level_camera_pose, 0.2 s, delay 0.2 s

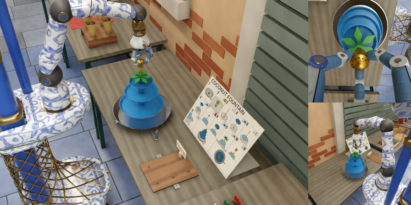R -67 940 1376, 1 100 -1, -100 2 8, 29, tips 0 -22 146, 19 11 146, -20 11 146. Base. Camera 2046, 0 66 75, 100 0 0
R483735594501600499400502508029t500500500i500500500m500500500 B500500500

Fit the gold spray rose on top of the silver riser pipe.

R482734597501600500400501503014t500517492i479488489m521488489
